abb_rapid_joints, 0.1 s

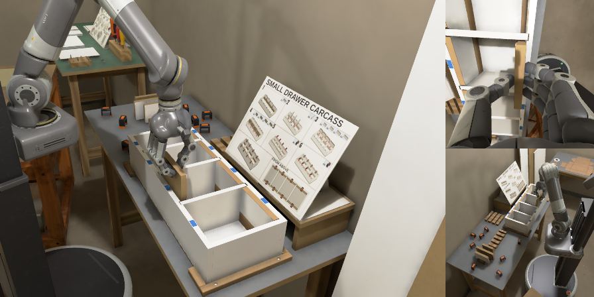R joints 31 24 -46 110 6 62 92, 241 -464 217, 2 -2 -100, -96 29 -3, 14, tips 0 -21 176, 30 17 178, 0 17 178, -30 17 178. Torso joints 763. Base. Camera -378 -1221 835, 64 58 -50, 69 -72 5
MoveAbsJ [30.7,24.1,-46.2,110.1,5.8,62.4,92.4], vmax, fine, tool0;
g_MoveTo 14.1;
Set_thumb [0.0,-20.7,175.7];
Set_index [30.3,16.5,178.1];
Set_middle [0.0,16.6,177.8];
Set_ring [-30.3,16.7,178.0];
Set_torso [762.9];
Set_base [0.0,0.0,0.0];

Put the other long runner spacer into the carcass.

MoveAbsJ [32.6,26.2,-44.9,110.0,8.0,61.9,90.7], vmax, fine, tool0;
g_MoveTo 0.4;
Set_thumb [0.0,-14.4,173.8];
Set_index [30.3,11.7,176.4];
Set_middle [0.0,12.8,176.2];
Set_ring [-30.3,11.9,176.3];
Set_base [-0.1,0.0,0.0];
